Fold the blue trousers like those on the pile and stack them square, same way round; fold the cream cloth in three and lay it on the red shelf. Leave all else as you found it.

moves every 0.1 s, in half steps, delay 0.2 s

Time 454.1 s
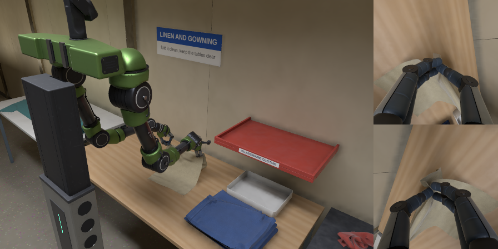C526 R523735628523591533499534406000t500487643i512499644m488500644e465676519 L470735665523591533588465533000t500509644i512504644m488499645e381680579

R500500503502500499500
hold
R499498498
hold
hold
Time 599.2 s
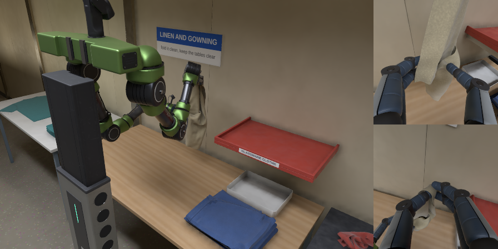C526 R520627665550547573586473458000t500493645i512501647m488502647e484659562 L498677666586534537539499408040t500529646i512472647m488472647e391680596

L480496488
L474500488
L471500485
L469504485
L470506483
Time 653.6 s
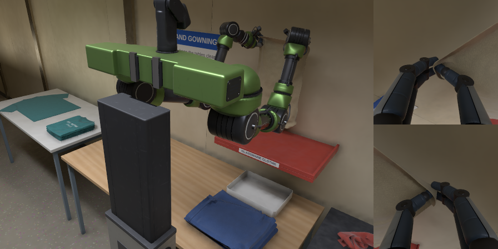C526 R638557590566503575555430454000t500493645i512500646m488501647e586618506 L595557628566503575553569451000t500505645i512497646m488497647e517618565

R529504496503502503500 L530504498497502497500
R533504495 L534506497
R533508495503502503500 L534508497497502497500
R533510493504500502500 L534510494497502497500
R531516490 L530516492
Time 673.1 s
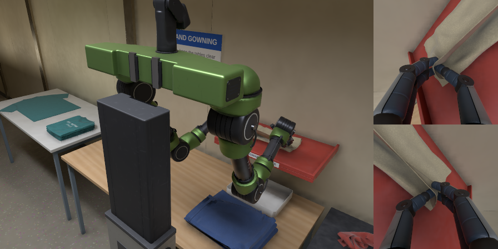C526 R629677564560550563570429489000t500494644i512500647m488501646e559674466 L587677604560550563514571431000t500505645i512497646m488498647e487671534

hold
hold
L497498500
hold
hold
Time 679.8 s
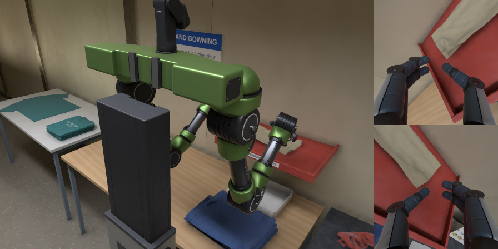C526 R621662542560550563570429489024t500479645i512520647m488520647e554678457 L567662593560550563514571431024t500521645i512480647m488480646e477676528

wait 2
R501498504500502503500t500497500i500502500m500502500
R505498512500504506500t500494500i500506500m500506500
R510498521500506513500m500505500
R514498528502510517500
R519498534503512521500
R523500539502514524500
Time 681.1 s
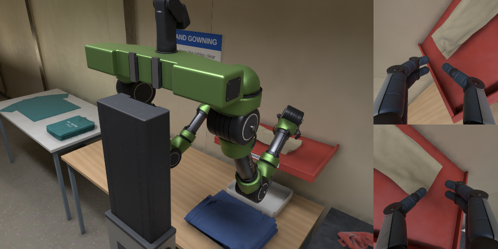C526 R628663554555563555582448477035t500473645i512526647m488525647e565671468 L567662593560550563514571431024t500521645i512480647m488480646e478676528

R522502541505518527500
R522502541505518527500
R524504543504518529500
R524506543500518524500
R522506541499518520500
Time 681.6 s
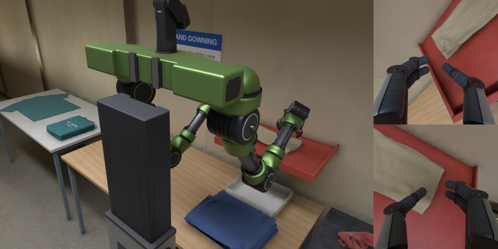C526 R633664563548572550587466465035t500473645i512526647m488525647e571664475 L567662593560550563514571431024t500521645i512480647m488480646e477676528

R521508543497518515500
R521508543496518514500
R521510543496518514500
R521510540496518514500
R521512540496518514500
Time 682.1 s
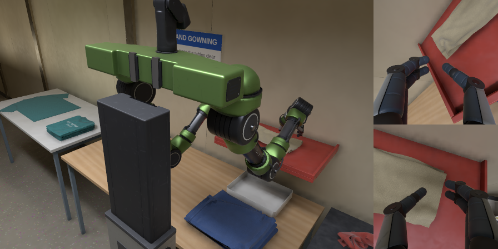C526 R639667572545579542585476454035t500473645i512526647m488525647e576657482 L567662593560550563514571431024t500521645i512480647m488480646e477676528

R521512540496518514500
R520516541496518514500
R518518540495520515500
R516520534494524518500
R512522526493526519500
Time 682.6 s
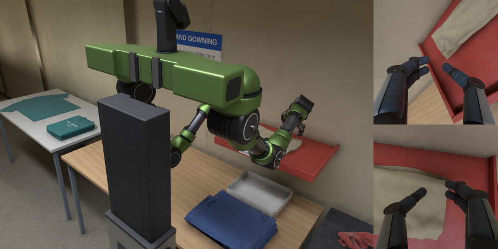C526 R643670580541585533581483443035t500473645i512526647m488525647e581648490 L567662593560550563514571431024t500521645i512480647m488480646e477676528

R507526515
R502530506498510507500
R499530498
R497524497
hold
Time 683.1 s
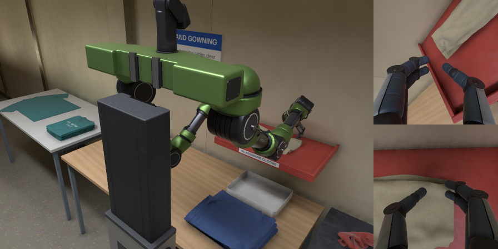C526 R645677584536589526575488435035t500473645i512526647m488525647e583642493 L567662593560550563514571431024t500521645i512480647m488480646e477676528

hold
hold
hold
R497500497
R497500497
R497502497
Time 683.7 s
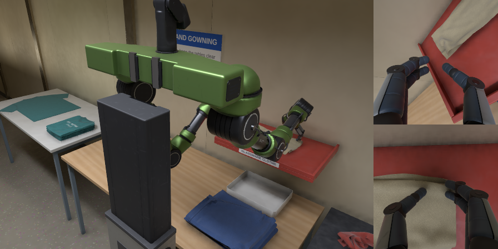C526 R645678584537589526575488435035t500473645i512526647m488525647e583643493 L567662593560550563514571431024t500521645i512480647m488480646e477676528

R499504498
hold
R499504498
R497504497
R497504497
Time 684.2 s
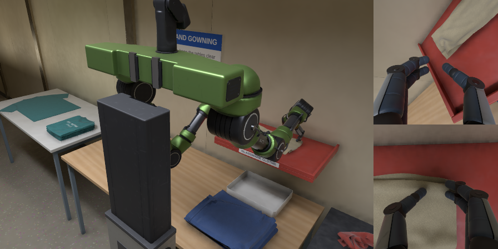C526 R645679584537589526575489434035t500473645i512526647m488525647e583643493 L567662593560550563514571431024t500521645i512480647m488480646e477676528

R497504497
R497504497
R497504497
R497504500
R497504500
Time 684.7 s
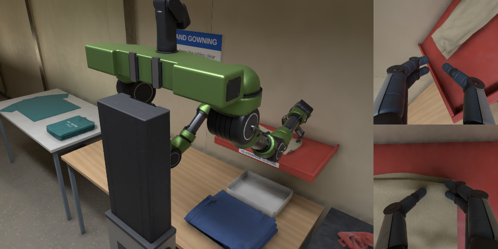C526 R645681584537589526575488435035t500473645i512526647m488525647e582644492 L567662593560550563514571431024t500521645i512480647m488480646e477676528

hold
R497502497
R497504497
R497504497
R499504498
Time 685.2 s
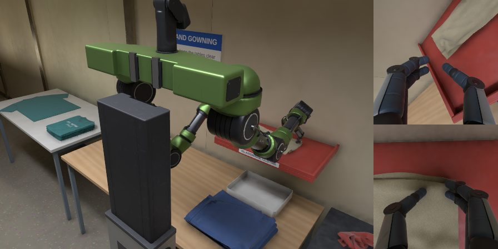C526 R645682584537589526575488435035t500473645i512526647m488525647e582644492 L567662593560550563514571431024t500521645i512480647m488480646e477676528

R497504497
R497506497
R499498498
hold
hold
hold
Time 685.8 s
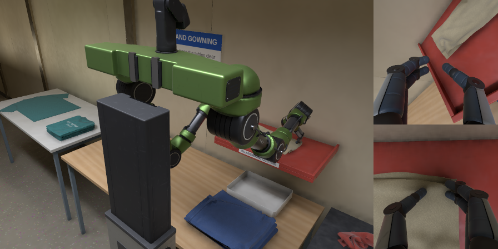C526 R645682584537589526575489434035t500473645i512526647m488526647e582644492 L567662593560550563514571431024t500521645i512480647m488480646e477676528

R497498497
hold
Rt500499501
R497498497m500501500
hold
R499498498
R501498502m500499500
R503498503m500499500
R504498505
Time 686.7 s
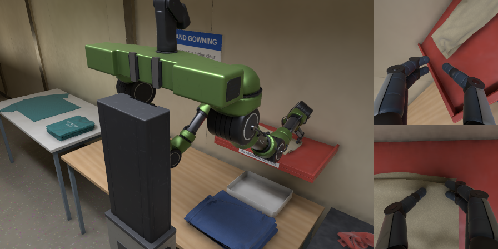C526 R645682584536589526575489434036t500473646i512526647m488526647e582644492 L567662593560550563514571431024t500521645i512480647m488480646e477676528

R504498505
R504498505t500500499
R505498503
R505498503
R504496505
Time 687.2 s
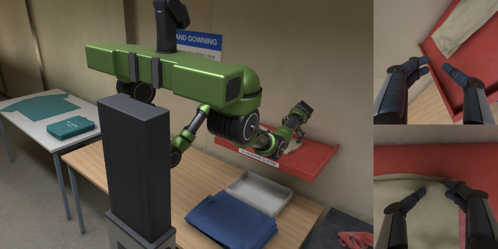C526 R647682585536589526575489435035t500473645i512526647m488525647e583641494 L567662593560550563514571431024t500521645i512480647m488480646e477676528

R504498505
R504498505
hold
Rm500501500
hold
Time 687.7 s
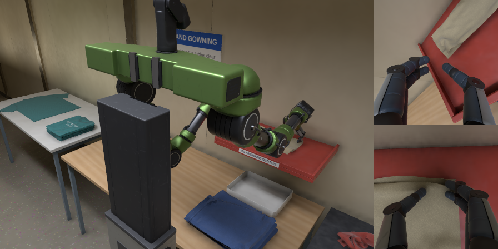C526 R648682587537589526575488435035t500473645i512526647m488525647e585639495 L567662593560550563514571431024t500521645i512480647m488480646e477676528

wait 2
R497496500
R497494500
hold
R497494497
R499494498
hold
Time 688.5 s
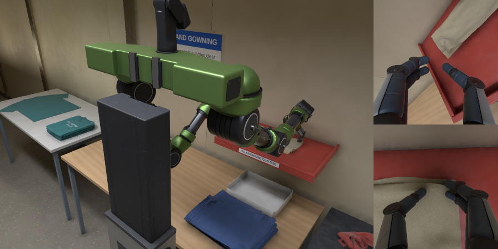C526 R648681587537589526575488435036t500473645i512526647m488526647e585639495 L567662593560550563514571431024t500521645i512480647m488480646e477676528

R501498502
R501498502
R503498503
R503498503
R503496503
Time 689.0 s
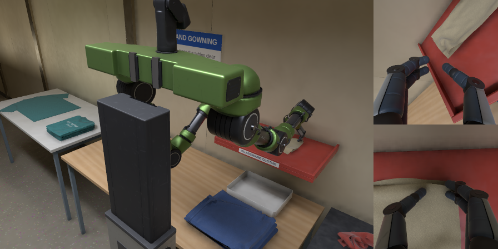C526 R649681587537589526575488435036t500473645i512526647m488526647e585637495 L567662593560550563514571431024t500521645i512480647m488480646e477676528

R503496503
R503498503
R503498503
R501498502
R501498502
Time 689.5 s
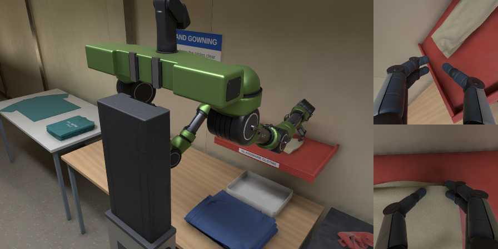C526 R650681589537589526575489434036t500473645i512526647m488526647e586635497 L567662593560550563514571431024t500521645i512480647m488480646e477676528

hold
hold
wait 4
R495498497
hold
hold
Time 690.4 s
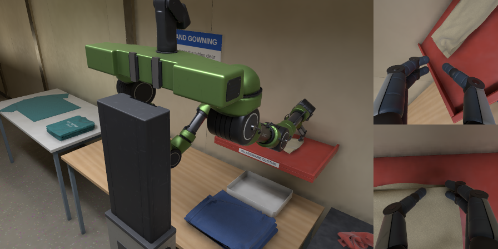C526 R650681589537589526575489435036t500473645i512526647m488526647e587634497 L567662593560550563514571431024t500521645i512480647m488480646e477676528

R497496497
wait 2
R497486497
R497476497
R498466494504498502500
R499464490508498503500
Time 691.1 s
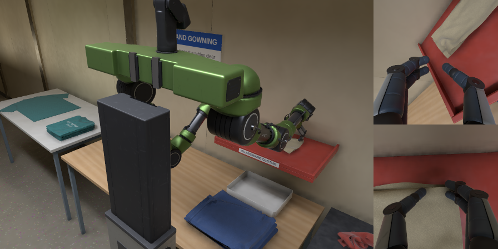C526 R650680589537589526575489434036t500473645i512526647m488526647e586634497 L567662593560550563514571431024t500521645i512480647m488480646e477676528

R501470470517494507500
R504476452523492509500
R505484432526490512500
R507488423525492510500
R506492418522492510500
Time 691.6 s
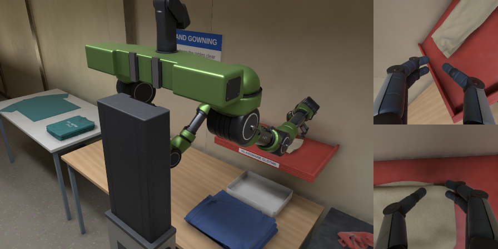C526 R651674585532588536577498436036t500473645i512526647m488526647e587642490 L567663593560550563514571431024t500521645i512480647m488480646e477676528

R506494418518494508500
R506494421517494507500
R506496421517494507500
R506496421514494507500
R506496421514494507500
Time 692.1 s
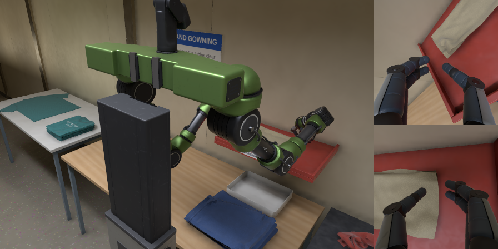C526 R652673568525583550580512441036t500473645i512526647m488526647e587653477 L567662593560550563514571431024t500521645i512480647m488480646e477676528

R507496425512496505500
R505498432512496505500
R503498445
R500500457505498503500
R499498474
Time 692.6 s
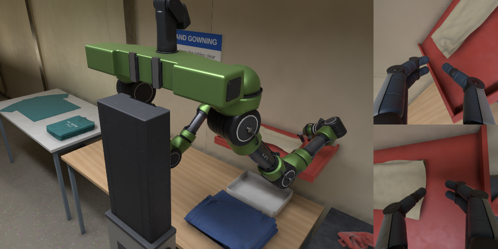C526 R654672553519579559581521445036t500473645i512526647m488526647e587659467 L567662593560550563514571431024t500521645i512480647m488480646e477676528

hold
hold
hold
hold
hold
R497498500
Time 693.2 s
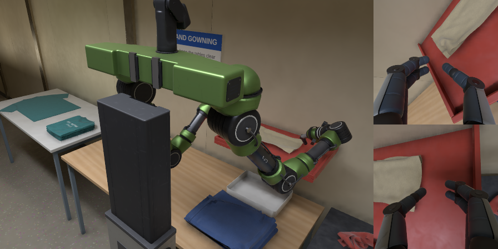C526 R654672549518578560581522446036t500473645i512526647m488526647e587660465 L567662593560550563514571431024t500521645i512480647m488480646e477676528

R498498501
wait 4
R494498508
R492498518499498498500
R486498533496498495500
R484498546493498492500
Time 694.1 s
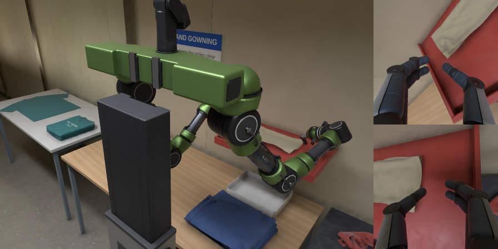C526 R654672550518578560581522446036t500473645i512526647m488526647e587659466 L567662593560550563514571431024t500521645i512480647m488480646e477676528

R480498557491498492500
R480498562489498491500
R478498566489498491500
R477500568488498489500
R477500568488498489500
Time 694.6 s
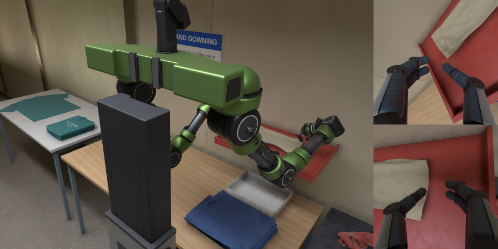C526 R652673560521580556583515447036t500473645i512526647m488526647e586656473 L567662593560550563514571431024t500521645i512480647m488480646e477676528

R477502568487498488500
R478504569485496486500
R479506568484496485500
R484508567482496482500
R488512563477496480500
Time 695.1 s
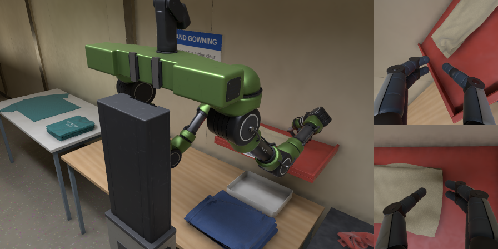C526 R648674575527583548585503447036t500473645i512526647m488526647e585649483 L567662593560550563514571431024t500521645i512480647m488480646e477676528

R496520548482496482500
R503526534487498488500
R507530518
R505528509
R503518503
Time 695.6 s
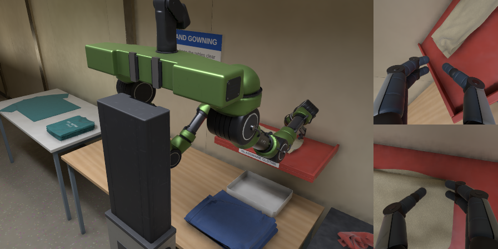C526 R647678586535585538586487450036t500473645i512526647m488526647e585642492 L567662593560550563514571431024t500521645i512480647m488480646e477676528

R501508502
R503500503
R504498505
R505498506
R507498508
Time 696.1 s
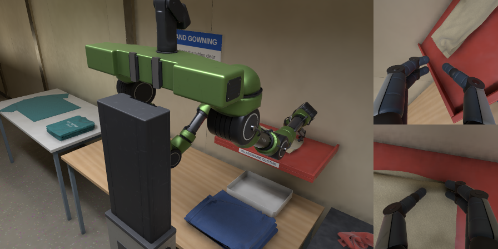C526 R648681587536585538585486450036t500473645i512526647m488526647e586640493 L567662593560550563514571431024t500521645i512480647m488480646e477676528

R508498509
R508498509
R505498509
R504496507
R502498506t500500501
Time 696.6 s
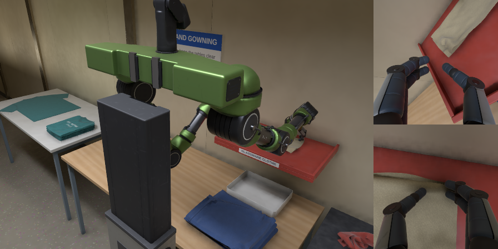C526 R650681590536585538586486450036t500473645i512526647m488526647e587635495 L567662593560550563514571431024t500521645i512480647m488480646e477676528

R503496503
hold
R499498498t500501500
hold
hold
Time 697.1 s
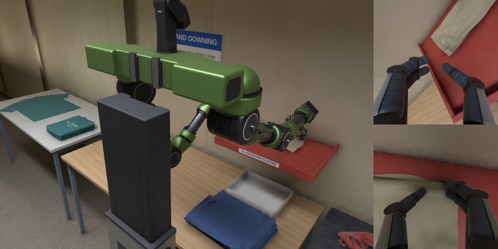C526 R651681591536585538586486450036t500473646i512526647m488526647e588633496 L567662593560550563514571431024t500521645i512480647m488480646e477676528

hold
R496490495502500499500t500492500i500508500m500507500 L493494501497496497500t500509500i500492500m500491500
R495478494t500481499i500516500m500516500 L484492503496492493500t500517500i500483500m500483500
R490464488503500497500t500475499i500523500m500523500 L468488506492486488500t500524500i500476500m500476500
R483452480506500495500t500474500i500526500m500526500 L454488508491480484500t500526500i500473500m500473500
R479446460511500491500t500477500i500527499m500525500 L444490509489480481500t500527500i500472499m500472500
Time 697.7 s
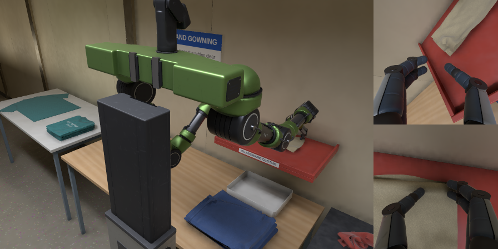C526 R651680591536585538585486450057t500461646i512536647m488536647e588635495 L566662593559550564517569430046t500533646i512469647m488469647e476676528

R476448441516500488500t500479500i500526499m500526499 L438494508489484481500t500525500i500472499m500474500
R476454423518500490500t500486500i500517499 L441496506490488482500t500520500i500478499m500483500
R477460415518500490500t500490499 L446498504493490485500t500512500m500488500
R478466410515502493500 L452500502494492487500t500506500m500493500
R480472409512502492500t500498500 L454500502495492488500m500496499
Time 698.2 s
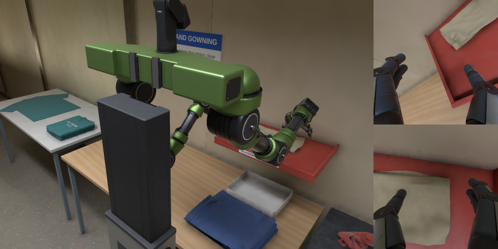C526 R647669581541579546585485449126t500428646i512573647m488573646e582651485 L554660595558547567534561428124t500571646i512428647m488432647e468679524

R483474409512502492500 L454500502494494490500
R481476408512500492500 L454500502494494490500
R481478408513500494500 L453500501494494490500m500499500
R480482406510500494500 L453500501495494488500
R479486408510500494500 L453500501497494490500
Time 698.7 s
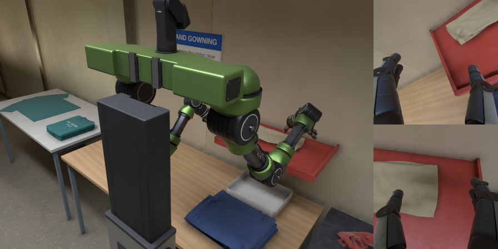C526 R644664562546571553583486447126t500425646i512574647m488574646e575664471 L545661596558546567542554427126t500575646i512426646m488426646e461681521

R477490406512502492500 L453500501495494488500
R476494407513502494500 L450502501494494490500
R474498406513502494500 L449504502492492488500
R473500407512502495500 L447506503492492488500
R473502407512502495500 L447508503492492488500
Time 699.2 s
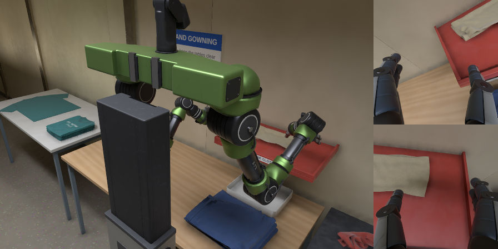C526 R640661543550564558582487445126t500425646i512574647m488574646e567673458 L535661596559544568549548427126t500575646i512426646m488426647e455682515

R473504407512502495500 L446510502492494488500
R471506409512502495500 L446512502492494488500
R470508410512504495500 L447516503494494490500
R470510410512504495500 L447518503494492490500
R470512410512504495500 L447520503494492490500
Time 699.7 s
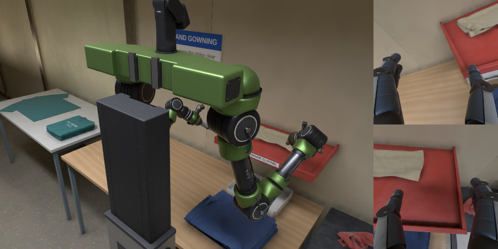C526 R634662524553557563581489442126t500425646i512574647m488574646e555679445 L525663597559543568556539427126t500575646i512426646m488426647e450683508

R470514410510502494500 L449520502492494488500
R468518411510502494500 L449520502492494488500
R470520413510502494500 L449522502494494490500
R469520418510502497500 L452520502495494491500
R473518426510502497500 L456520501495494491500
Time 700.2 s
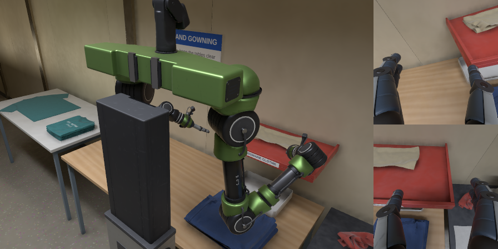C526 R628665506556549566579490440126t500425646i512574647m488574646e540683436 L514667598560542569562530428126t500575646i512426646m488426647e448683501

R478516440507502496500 L464516502496496493500
R484512453 L473512499496496495500
R489508472 L484506500497498497500
hold
hold
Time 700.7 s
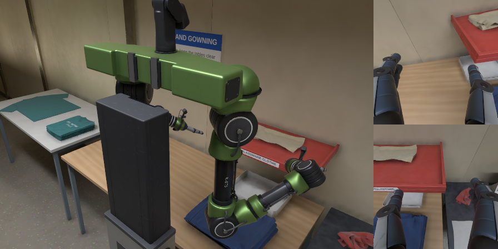C526 R623668492558544568578492438126t500425646i512574647m488574646e529683434 L507671599559541569566524429126t500575646i512426646m488426647e448682497

hold
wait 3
R499498496
hold
hold
R499500498
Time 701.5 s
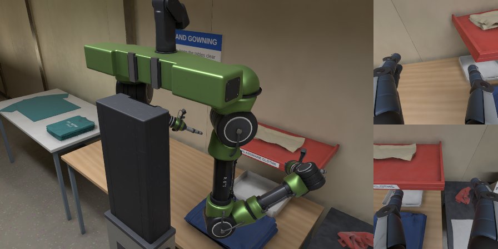C526 R623669491558544568578492438126t500425646i512574647m488574646e529683434 L506671599559541569566524429126t500575646i512426646m488426647e448682496

hold
hold
hold
hold
hold
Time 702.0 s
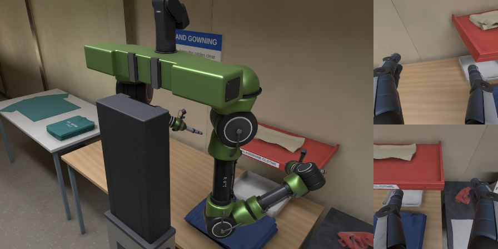C526 R623669491558544568578492438126t500425646i512574647m488574646e529683434 L506671599559541569566524429126t500575646i512426646m488426647e448682496

hold
hold
hold
hold
hold
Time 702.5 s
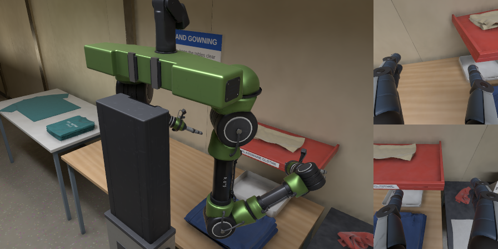C526 R623669491558544568578492438126t500425646i512574647m488574646e529683434 L506671599559541569566524429126t500575646i512426646m488426647e448682496

done
